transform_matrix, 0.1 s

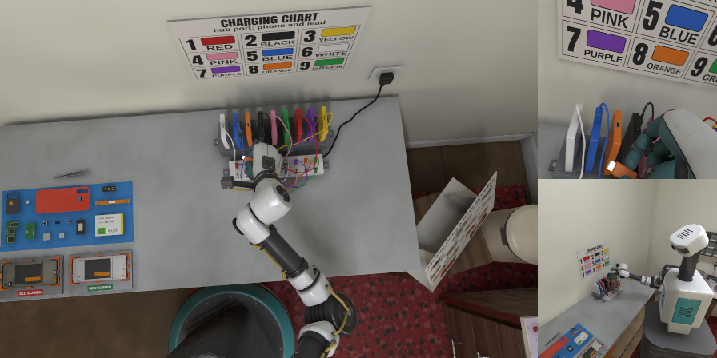R 508 -429 1033, 31 24 -92, 72 -69 7, 1, tips 18 35 106, 19 57 108, 6 45 63, -10 43 56, -22 42 51. Base. Camera 275 -367 2091, 15 -7 -99, -49 -87 -1
matrix: 0.618 0.723 0.310 0.508 0.687 -0.688 0.236 -0.429 0.384 0.067 -0.921 1.033; gripper: 0.001; thumb: 0.018 0.035 0.106; index: 0.019 0.057 0.108; middle: 0.006 0.045 0.063; ring: -0.010 0.043 0.056; little: -0.022 0.042 0.051
base: 0.000 0.000 0.000

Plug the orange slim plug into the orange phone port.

matrix: 0.639 0.705 0.307 0.519 0.671 -0.707 0.225 -0.440 0.376 0.063 -0.925 1.033; gripper: 0.000; thumb: 0.019 0.039 0.104; index: 0.018 0.054 0.106; ring: -0.010 0.043 0.055; little: -0.022 0.041 0.051
